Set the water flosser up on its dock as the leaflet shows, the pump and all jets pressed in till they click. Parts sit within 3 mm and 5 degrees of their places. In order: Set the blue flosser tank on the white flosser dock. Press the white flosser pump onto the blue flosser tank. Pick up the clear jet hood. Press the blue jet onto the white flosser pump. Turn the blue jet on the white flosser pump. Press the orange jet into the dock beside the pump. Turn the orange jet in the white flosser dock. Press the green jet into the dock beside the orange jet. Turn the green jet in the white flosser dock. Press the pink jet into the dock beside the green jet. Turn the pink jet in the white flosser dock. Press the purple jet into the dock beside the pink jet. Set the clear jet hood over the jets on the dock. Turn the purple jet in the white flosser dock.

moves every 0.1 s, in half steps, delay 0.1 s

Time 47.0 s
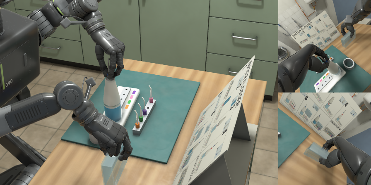C537 R476713465500600500596500472028t515524624i524567626m506567625r490543556l478542551e380675443 L471689528496598479422510562005t516465624i524445625m506444625r490460560l479460554e471649632

L500498504500542500500e509528521
Rt500515496m501494498 L500498502500542500500
L500498502500542500500t499489496i499506498r499499499l500499499
L500498500498542502500
L500498502498542502500t498490497r500499499l500499499
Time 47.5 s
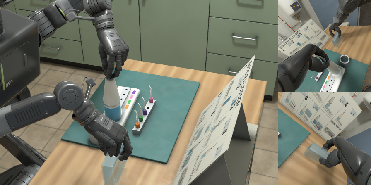C537 R476714465500600500596500472028t514524624i524567626m507567626r490543556l478542551e380675443 L471689528489598482448510585005t517464624i524445625m506444625r490459557l479460552e474657636

L500498502500542500500i498505498r500499499l500499499
L500498502500542500500
L500498500500542500500
L500500500500542500500
L500500500500542500500e513524477
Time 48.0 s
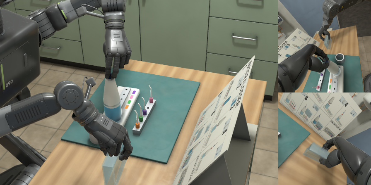C537 R476713465500600500596500472028t514524624i524567626m507567626r490543556l478542551e380675443 L472689528483598487481510598005t516465624i523445625m506444625r490458556l478459551e478665634

L500498500500542500500
Rt502514497i498491498m499493498 L500498502500542500500t498488496i499506498r500499499
L498498502500540500500t498490496i499505498
L498498500500542500500
L498498500500542500500
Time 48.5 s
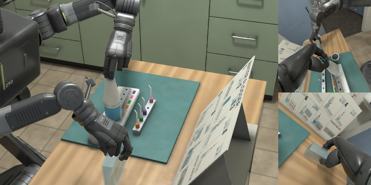C537 R476714465500600500596500472028t515524624i523567626m507567626r490543556l478542551e380675443 L472689528479598493516510598005t516464624i524445625m506444625r490457556l478459551e480670627

L500498500500542500500e507512455
L500498500500542500500
L498498500500542500500
L498498500500542500500
L498498500500542500500
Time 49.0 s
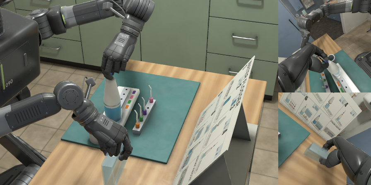C537 R476714465500600500596500472028t515524624i523567626m507567626r490543556l478542551e379675443 L472689528478598501550510586005t515465624i523446625m506444625r490457556l478459551e482673616

L500498500500540500500e497500452
L498498500500538500500
L498498502500536500500
L498498500500528500500
L500498502500518500500
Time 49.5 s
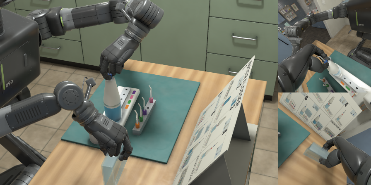C537 R476714465500600500596500472028t515524624i523567626m507567626r490543556l478542551e379675443 L472689528479598508575511565005t515465624i523446625m506444625r490457556l478459551e481673605

hold
Rt503515497
L498498502
hold
Lt499491498i499504499m500504499
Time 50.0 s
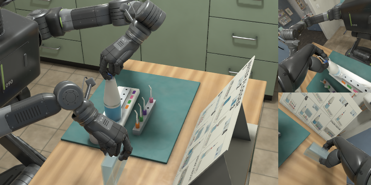C537 R476713465500600500596500472028t516524624i523567626m507567626r490543556l478542551e379675443 L472689528480598509579511561005t515465624i523446625m506444625r490457556l478459551e481673604

Lt500496499i500501499m500502499
L498496502t500501500i500499500m500499500
hold
L498494504t500502500i500499500m500498500
L498494504t500502500i500498500m500498500
Rt500515496i499492497 L498492502t500504500i500495500m500495500r500500501
L498482502t500504500i500493500m500494500r500501502l500501504
